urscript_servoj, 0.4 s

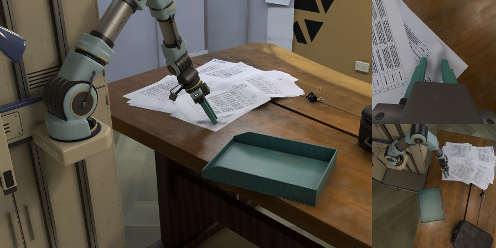R joints -4 40 7 119 -87 26 132, 698 -125 766, 36 -31 -88, -65 -76 0, 26. Torso joints 595. Camera -365 -1265 1520, 57 69 -44, 76 -65 -4
servoj([-0.0779, 0.7038, 0.1232, 2.0684, -1.5172, 0.4569, 2.3006])
rq_move(171)
set_torso([0.595])

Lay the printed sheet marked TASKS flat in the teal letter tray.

servoj([-0.0780, 0.7087, 0.1268, 2.0611, -1.5064, 0.4561, 2.2923])
rq_move(227)
